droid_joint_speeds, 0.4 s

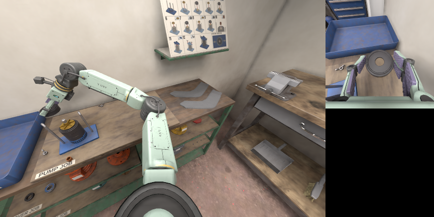R joints 4 87 -67 82 -76 66 -25, 676 504 139, -13 76 -64, 99 17 0, 70. Torso joints 570. Base. Camera 239 -7 486, 74 -7 -67, -9 -100 0

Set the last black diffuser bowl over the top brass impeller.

[0.37, 0.07, 0.23, 0.51, 0.28, 0.26, 0.10, 0.49, 0.000, 0.000, 0.000, 0.000]
